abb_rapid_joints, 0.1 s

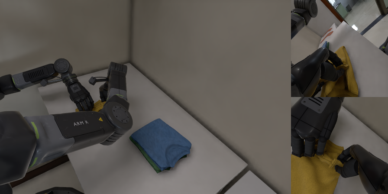R joints 59 -1 -68 56 67 -71 -29, 477 90 43, -13 -22 -97, 17 96 -24, 6, tips 16 39 123, 21 60 125, 4 60 125, -13 55 122, -28 57 110. L joints 13 28 -19 101 78 -82 -77, 364 118 42, 9 -26 -96, 16 96 -24, 7, tips 15 -39 123, 21 -59 125, 4 -61 125, -13 -57 121, -28 -58 109. Torso joints 339. Base. Camera 86 -498 682, 58 51 -64, 70 -71 8
T_ROB_R: MoveAbsJ [59.1,-1.4,-67.9,55.7,66.9,-70.6,-29.4], vmax, fine, tool0;
T_ROB_R: g_MoveTo 5.6;
T_ROB_R: Set_thumb [15.9,39.3,123.4];
T_ROB_R: Set_index [21.3,59.6,125.0];
T_ROB_R: Set_middle [3.9,60.1,124.9];
T_ROB_R: Set_ring [-12.6,55.4,122.0];
T_ROB_R: Set_little [-27.5,57.2,109.5];
T_ROB_L: MoveAbsJ [13.4,27.5,-19.2,100.7,78.2,-82.4,-76.8], vmax, fine, tool0;
T_ROB_L: g_MoveTo 6.8;
T_ROB_L: Set_thumb [15.5,-38.6,123.0];
T_ROB_L: Set_index [21.2,-59.4,125.0];
T_ROB_L: Set_middle [3.9,-61.4,124.7];
T_ROB_L: Set_ring [-12.6,-56.8,121.3];
T_ROB_L: Set_little [-28.0,-58.2,109.0];
Set_torso [339.5];
Set_base [0.0,0.0,0.0];

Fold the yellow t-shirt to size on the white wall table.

T_ROB_R: MoveAbsJ [58.2,-0.5,-67.2,56.9,67.2,-69.2,-30.0], vmax, fine, tool0;
T_ROB_R: g_MoveTo 15.6;
T_ROB_R: Set_thumb [14.9,30.2,124.4];
T_ROB_R: Set_index [21.3,63.6,125.0];
T_ROB_R: Set_middle [3.9,64.0,124.9];
T_ROB_R: Set_ring [-12.6,63.4,121.1];
T_ROB_R: Set_little [-27.5,66.2,109.5];
T_ROB_L: MoveAbsJ [13.7,27.9,-19.9,101.7,76.5,-82.5,-75.5], vmax, fine, tool0;
T_ROB_L: g_MoveTo 17.0;
T_ROB_L: Set_thumb [15.5,-29.6,124.0];
T_ROB_L: Set_index [21.2,-63.3,125.0];
T_ROB_L: Set_middle [3.9,-64.4,124.7];
T_ROB_L: Set_ring [-12.6,-64.8,121.3];
T_ROB_L: Set_little [-28.0,-66.2,109.0];
Set_base [-0.1,-0.2,0.0];
